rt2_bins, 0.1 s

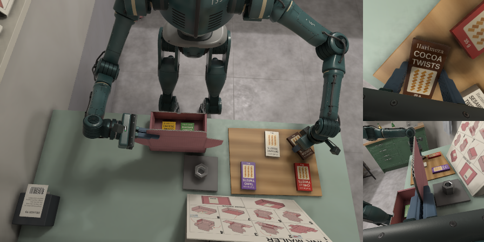R 527 -119 221, -3 95 -31, 100 2 -4, 2. L 470 469 21, 1 0 -100, 56 -83 1, 56. Base. Camera 814 -17 1063, -38 -2 -93, -6 100 0

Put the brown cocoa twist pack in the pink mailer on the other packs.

0 128 128 128 128 128 128 255 128 126 138 129 125 128 149 128 128 128
